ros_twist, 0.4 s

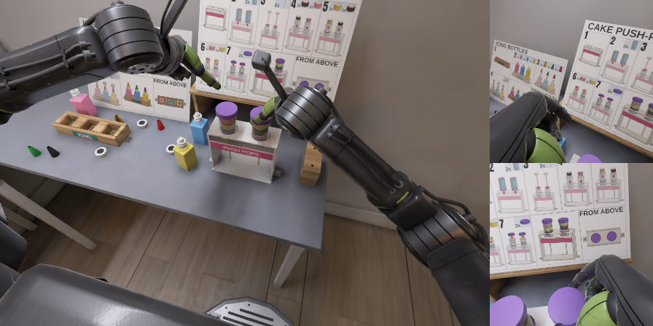R 533 96 1011, 23 59 -77, 92 -38 -2, 32, tips 15 14 124, 15 78 125, 6 45 63, -10 42 56, -22 42 51. L 520 224 1104, 44 -43 -79, -71 -71 -1, 46, tips 15 -5 125, 15 -88 125, 6 -44 74, -10 -40 66, -21 -40 59. Base. Head 15 52. Camera 95 22 1393, 59 16 -79, 26 -96 0

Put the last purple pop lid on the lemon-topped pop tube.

right_twist: {linear: {x: 0.000, y: 0.000, z: 0.000}, angular: {x: 0.00, y: 0.00, z: 0.00}}
right_gripper: {position: 0.037}
right_thumb: {thumb_x: -0.003, thumb_y: -0.044, thumb_z: 0.004}
right_index: {index_x: -0.004, index_y: 0.046, index_z: 0.004}
right_middle: {middle_x: 0.000, middle_y: 0.000, middle_z: 0.000}
right_ring: {ring_x: -0.001, ring_y: 0.001, ring_z: 0.000}
right_little: {little_x: 0.000, little_y: 0.000, little_z: 0.000}
left_twist: {linear: {x: 0.000, y: 0.000, z: 0.000}, angular: {x: 0.00, y: 0.00, z: 0.00}}
left_gripper: {position: 0.045}
left_thumb: {thumb_x: 0.000, thumb_y: 0.000, thumb_z: 0.000}
left_index: {index_x: 0.000, index_y: 0.000, index_z: 0.000}
left_middle: {middle_x: 0.000, middle_y: 0.000, middle_z: 0.000}
left_ring: {ring_x: 0.000, ring_y: 0.000, ring_z: 0.000}
left_little: {little_x: 0.000, little_y: 0.000, little_z: 0.000}
cmd_vel: {linear: {x: 0.000, y: 0.000}, angular: {z: 0.000}}
head: {pan: 0.00, tilt: 0.00}
